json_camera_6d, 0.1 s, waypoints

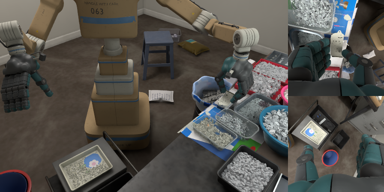R -448 7 917, 23 95 22, -25 27 -93, 156, tips 0 -96 181, 43 93 184, 14 93 184, -14 93 184, -43 93 184. L 404 -23 1054, 2 77 64, -79 -38 48, 39, tips 0 34 180, 43 -31 183, 14 -31 183, -14 -31 183, -43 -31 183. Camera 1457, 0 -78 -63
{"right": {"position": [-0.448, 0.007, 0.917], "rotation": [0.942, -0.154, -0.298, -0.249, 0.275, -0.929], "gripper": 0.156, "thumb": [0.000, -0.096, 0.181], "index": [0.043, 0.093, 0.184], "middle": [0.014, 0.093, 0.184], "ring": [-0.014, 0.093, 0.184], "little": [-0.043, 0.093, 0.184]}, "left": {"position": [0.404, -0.023, 1.054], "rotation": [-0.615, 0.515, -0.597, -0.788, -0.380, 0.484], "gripper": 0.039, "thumb": [0.000, 0.034, 0.180], "index": [0.043, -0.031, 0.183], "middle": [0.014, -0.031, 0.183], "ring": [-0.014, -0.031, 0.183], "little": [-0.043, -0.031, 0.183]}}

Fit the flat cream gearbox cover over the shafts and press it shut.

{"right": {"position": [-0.449, 0.006, 0.918], "rotation": [0.941, -0.157, -0.299, -0.249, 0.276, -0.928], "gripper": 0.156, "thumb": [0.000, -0.096, 0.181], "index": [0.043, 0.093, 0.184], "middle": [0.014, 0.093, 0.184], "ring": [-0.014, 0.093, 0.184], "little": [-0.043, 0.093, 0.184]}, "left": {"position": [0.402, -0.021, 1.055], "rotation": [-0.642, 0.528, -0.556, -0.765, -0.397, 0.507], "gripper": 0.058, "thumb": [0.000, 0.044, 0.180], "index": [0.043, -0.040, 0.183], "middle": [0.014, -0.040, 0.183], "ring": [-0.014, -0.040, 0.183], "little": [-0.043, -0.040, 0.183]}}
